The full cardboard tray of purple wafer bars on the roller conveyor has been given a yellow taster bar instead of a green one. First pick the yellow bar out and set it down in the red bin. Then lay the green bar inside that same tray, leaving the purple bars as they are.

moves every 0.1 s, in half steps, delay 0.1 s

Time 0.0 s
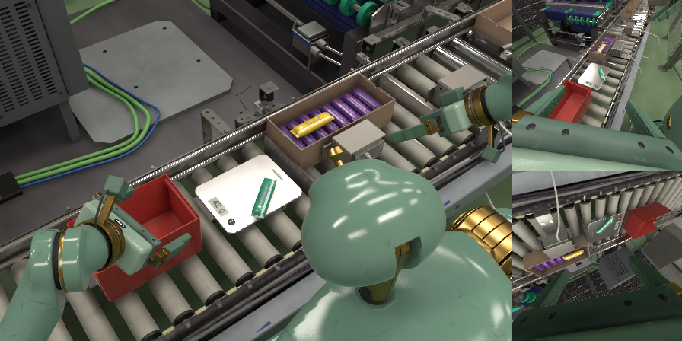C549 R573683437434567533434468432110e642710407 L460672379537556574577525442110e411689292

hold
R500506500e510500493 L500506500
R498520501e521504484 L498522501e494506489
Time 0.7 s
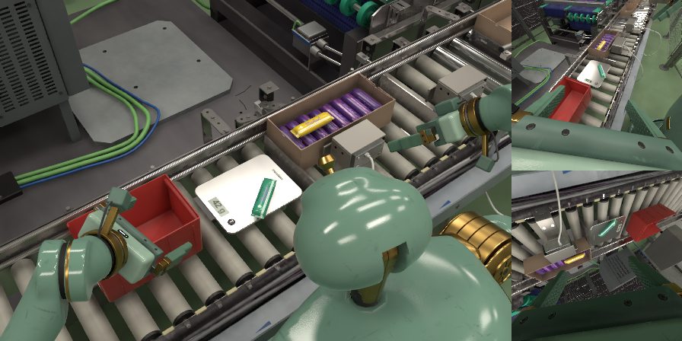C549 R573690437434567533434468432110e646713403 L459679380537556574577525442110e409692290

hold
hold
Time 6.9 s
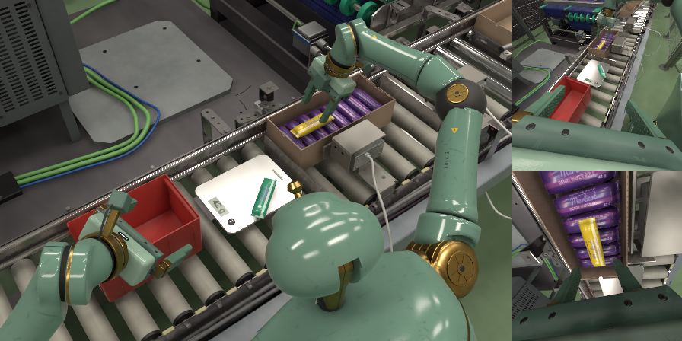C549 R535727499467594497556517419060e597672442 L460680379537556574577525442110e402702306

R509524508 L502500499477464457500
R513542518 L500498500469452439500
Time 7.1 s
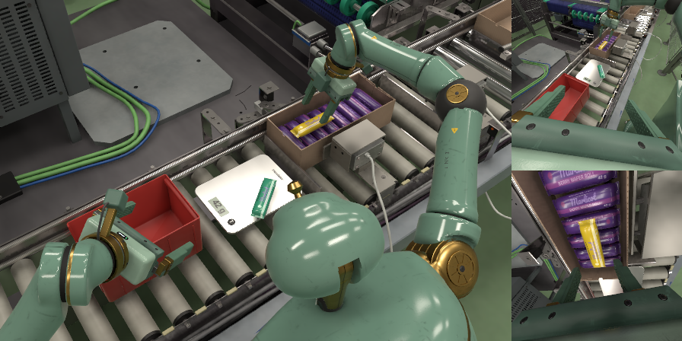C549 R536730499467594497556517419060e597674443 L460680379537557574587508451110e402702307

R517554522500500500484 L500498500463444425500
R516552521 L502500499460438420500
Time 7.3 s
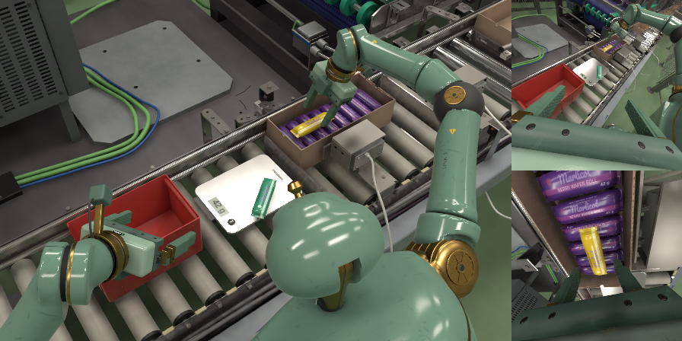C549 R537734501467594497556517419060e597675443 L460679379537556574592486465110e402702307

R513540518 L502500499461438422500
R510526513 L500498497465446431500e500508513
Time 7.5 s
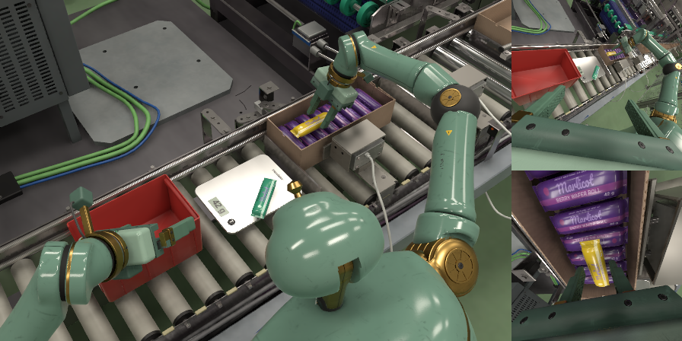C549 R539740504467594497556517419044e597679445 L460679379537556574585448497110e402703308

R506518508 L500500497473458445500
L500500500484476469500
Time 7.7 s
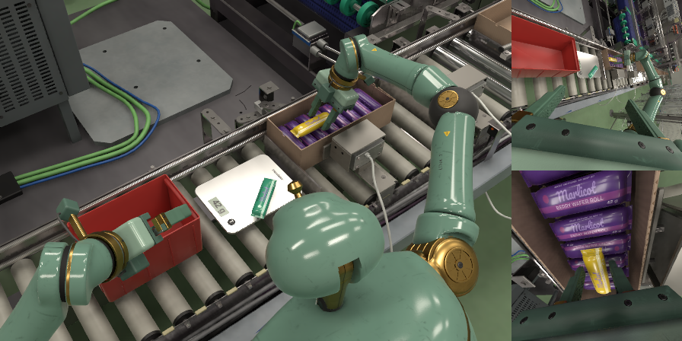C549 R540743505467594497556517419044e596680446 L460680379537556574571432516110e402704310

hold
hold
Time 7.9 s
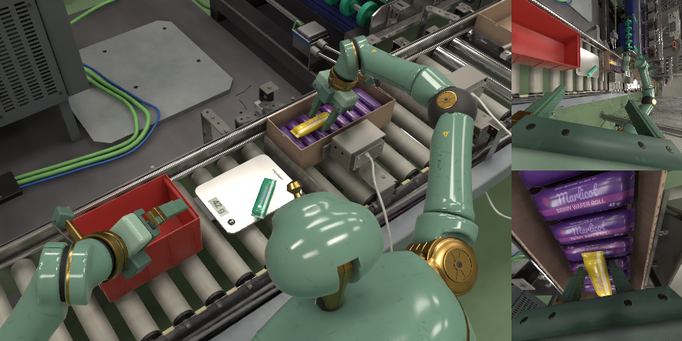C549 R540743505467594497556517419044e596681446 L460679379537556574567429520110e402704310

R500500497500500500483 L502500499500500500500
hold
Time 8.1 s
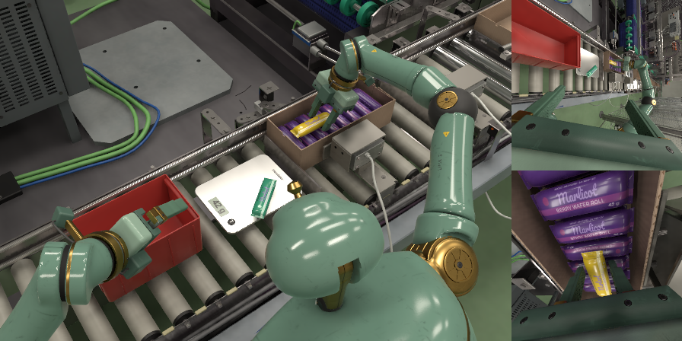C549 R540743505467594497556517419039e597681446 L460680379537556574567429521110e402704310

R502498499
hold
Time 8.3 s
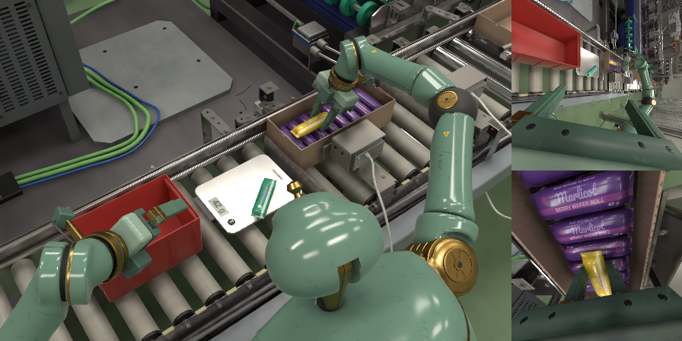C549 R540743505467594497556517419033e597681446 L460680379537556574567429521110e402704310

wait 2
R500498500500500500490
hold
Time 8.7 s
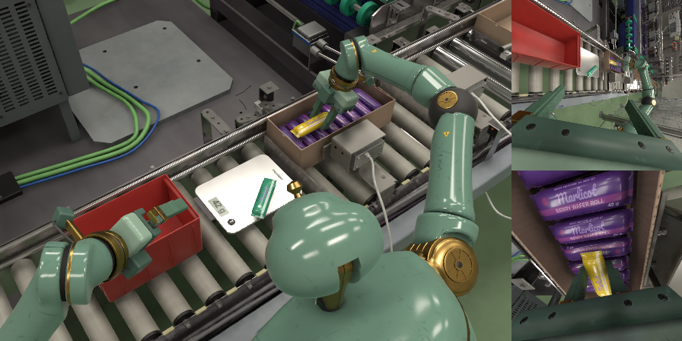C549 R540743505467594497556517419033e597681446 L460680379537556574567429521110e402704310

L500498497
hold
hold
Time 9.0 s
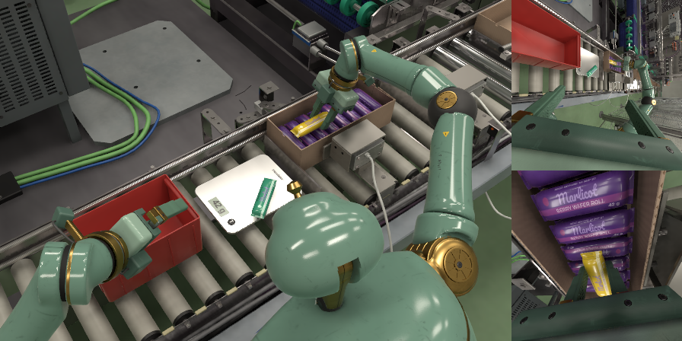C549 R540743505467594497556517419033e596681446 L460679379537556574567429520110e402704310

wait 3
R502488496 L502502503499496498460
R502474493501500502500 L506506511495492496460
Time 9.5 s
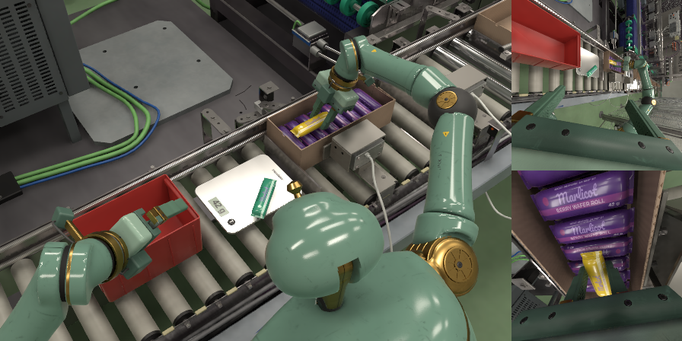C549 R540743505467594497556517419033e597680446 L460679379537556574567429521109e402704310

R502456489 L510512523491486492464
R498444481501500504500 L513520533486482488500
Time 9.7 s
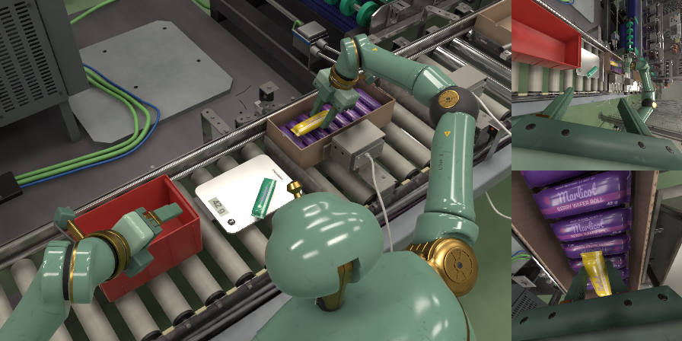C549 R540739504466594497556518419033e598678444 L460680381535558574565428525070e402703313

R480446460500500507500e526480485 L514526542484476485500
R461456442500500507500 L516526548482472483500
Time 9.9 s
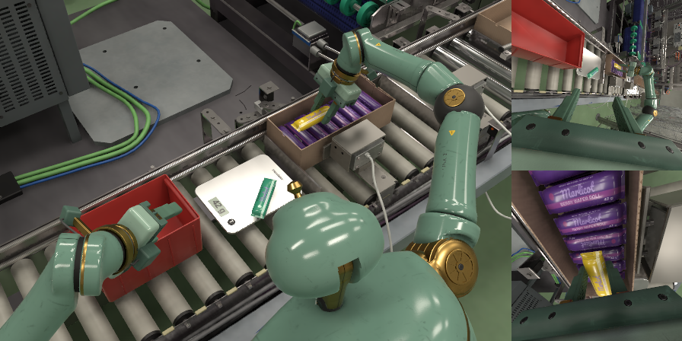C549 R540735503465594498556519419033e599677444 L461682384534559573561427531060e403703315

R443472428502500506500 L517526550481472482500
R432484421502498506500 L517528550481472482500
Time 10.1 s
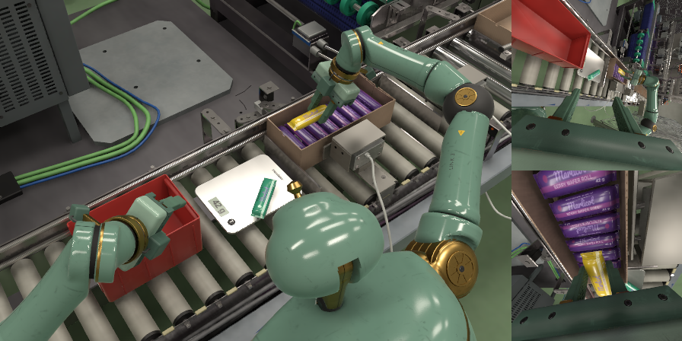C549 R534729495462593499555521419033e603673441 L464686391529563572550426545060e404701323

R430494417500498507500 L517530550480470483500
R430498417500500507500 L517528550480470483500
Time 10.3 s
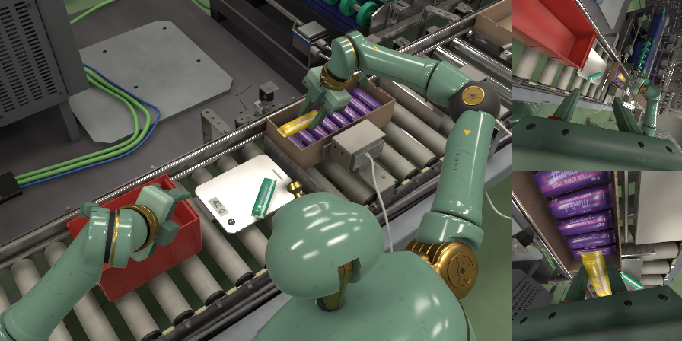C549 R526728486461592499555523420033e603671440 L465689396526567570540427555060e406700328

R428498419500500507500 L519526548481472482500
R426498418500498507500e483490500 L518528547481472482500
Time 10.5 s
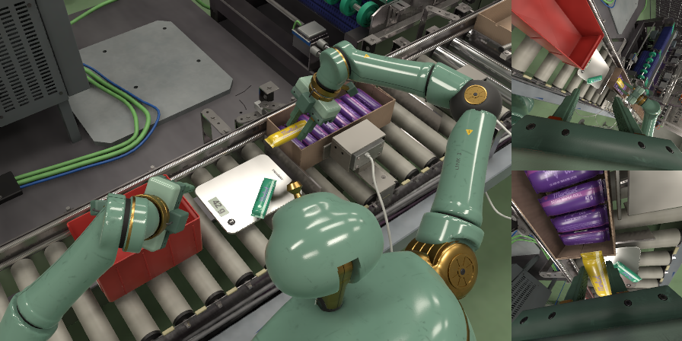C549 R519728478459591500554524420033e602669439 L467693402523571567528429565060e408699334

R427500417500498507500 L516528548481470482500
R430500420500500507500 L519528548480470483500
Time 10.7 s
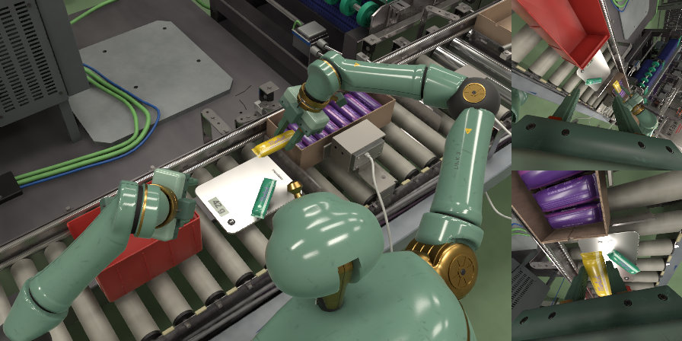C549 R511728469457590500554526420033e599668439 L469696407521574564516433572060e411699339

R435498427500500507500 L519528548480472483500
R445498437 L519528548481472482500
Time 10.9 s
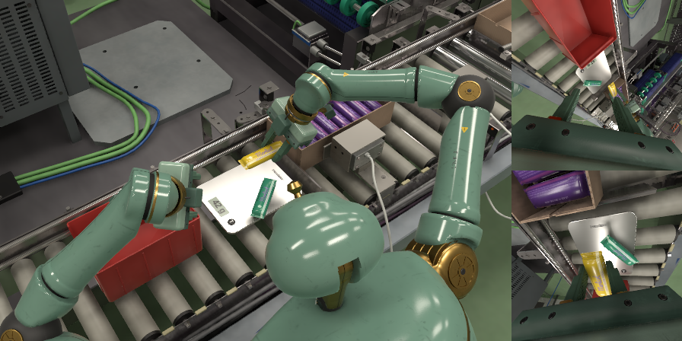C549 R503728461455589500554527420033e596666439 L471699412519577560504438578060e414699345

R461500455501500504500 L519528548481472482500
R475500471 L521526547482472483500
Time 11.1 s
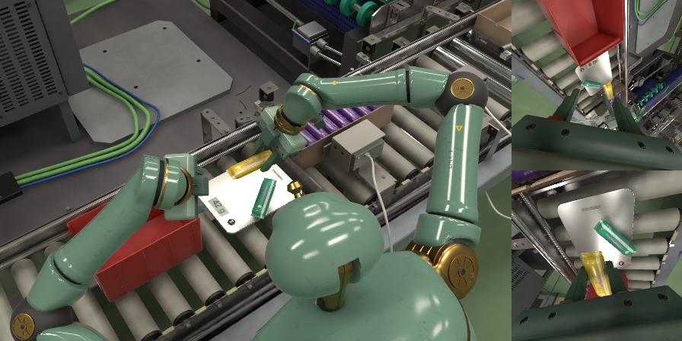C549 R498728454453589500553528420033e592664438 L473702418519580557491444582060e417699350

R489498486 L522526549481472482500
L522526549481472482500
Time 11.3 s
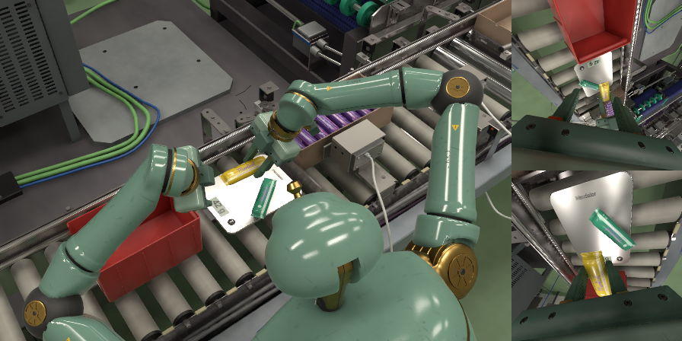C549 R496728452453588500553529420033e591663438 L475705423518583553479451585060e420700355

L521526547481472482500
L521526547481472484500
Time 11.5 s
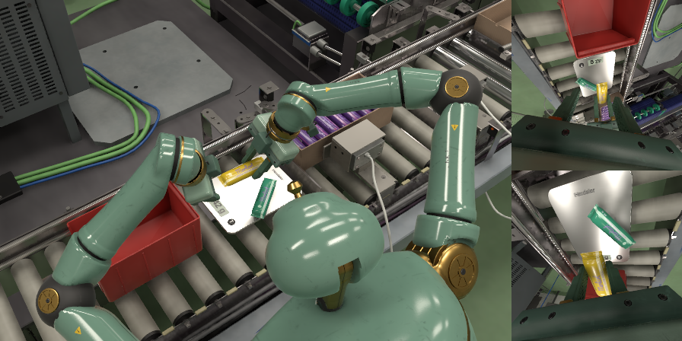C549 R495728452452588500553529420033e591663438 L478708428519586548467460585060e424700359

L518526544484474485500
L516520538486478485500
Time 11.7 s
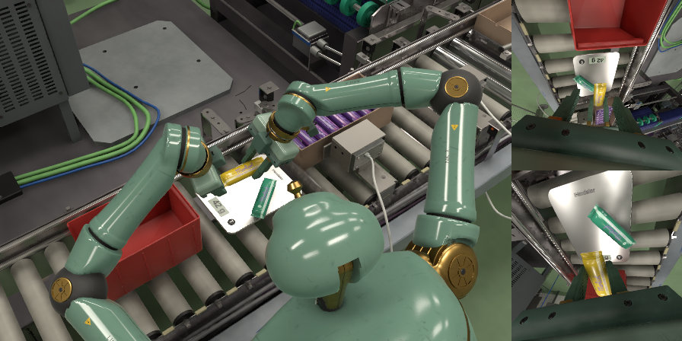C549 R495728452452588500553529420033e591663438 L480712434519588543456468584060e429701363

L512514526490484490500
L508508517494490495500
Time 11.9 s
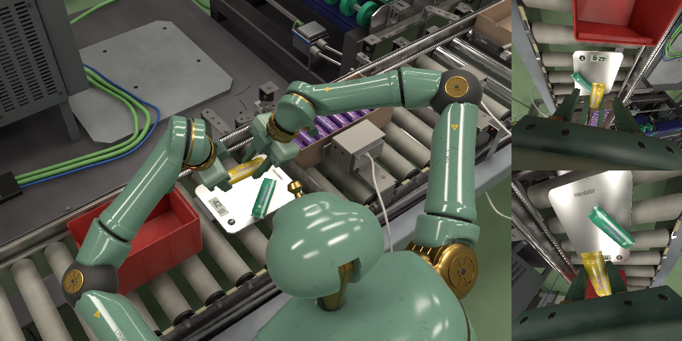C549 R495728452452588500553529420033e591663438 L481713437520589541450474582060e430701365

L505502506498494497500
hold
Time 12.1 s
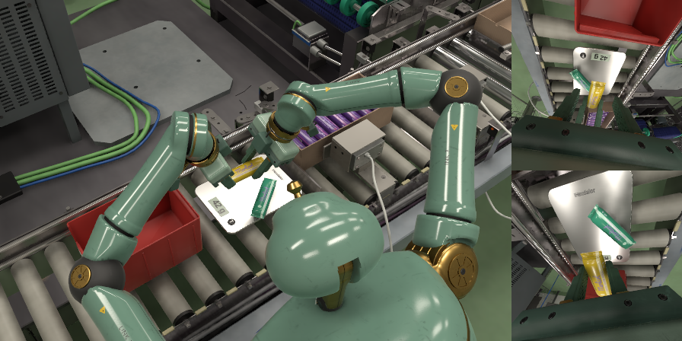C549 R495728452452588500553529420033e591663438 L482715439521590539445478581060e432701366

hold
hold
